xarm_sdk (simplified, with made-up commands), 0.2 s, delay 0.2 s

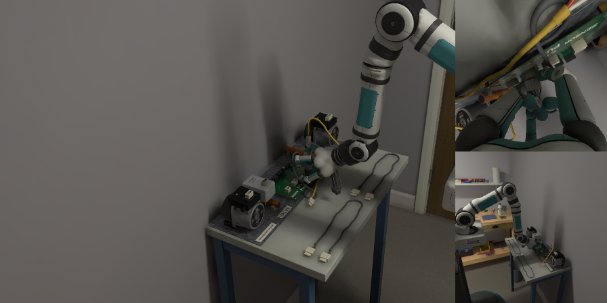R 643 -36 44, 80 -5 -60, 60 3 80, 39, tips 0 28 100, 21 -4 145, 16 22 108, -16 22 108, -17 17 146. Base. Camera -16 1241 1010, 52 -68 -52, -82 -56 -9
arm.set_servo_cartesian([643.3, -35.8, 43.6, 127.0, 3.2, 88.8])
arm.set_gripper_position(209)
arm.move_thumb(0.0, 27.9, 99.8)
arm.move_index(21.5, -4.1, 144.8)
arm.move_middle(16.0, 21.8, 108.2)
arm.move_ring(-16.0, 22.1, 108.1)
arm.move_little(-16.9, 17.3, 145.9)
base.move(0.0, 0.0, 0.0)

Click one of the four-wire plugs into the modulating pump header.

arm.set_servo_cartesian([651.2, -34.1, 59.9, 127.9, 3.2, 89.2])
arm.move_thumb(0.0, 27.9, 99.9)
arm.move_index(18.7, -9.8, 145.4)
arm.move_middle(16.1, 21.8, 108.8)
arm.move_ring(-16.0, 21.9, 108.9)
arm.move_little(-17.6, -0.3, 148.4)
base.move(0.0, 0.2, 0.0)
